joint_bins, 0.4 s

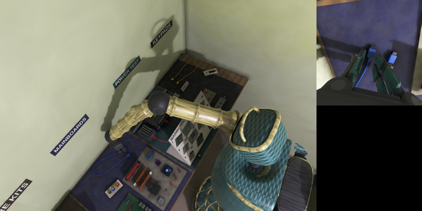R joints 114 -15 17 73 -14 -42 151, 833 100 29, -2 0 -100, -87 49 1, 30. Torso joints 732. Base. Camera 171 387 1513, 34 -41 -85, -87 -48 -11

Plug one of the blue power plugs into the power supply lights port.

125 127 127 126 128 129 128 68 128 128 128 128
